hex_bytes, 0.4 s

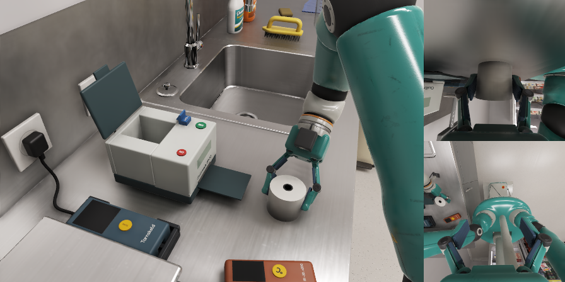R 483 118 337, 0 100 0, 93 0 -36, 96. L 139 464 413, -40 64 -65, 85 0 -53, 65. Camera 495, 0 62 78, 100 0 0

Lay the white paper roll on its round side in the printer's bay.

8008008008008008000007E27FE7E18118758156E5
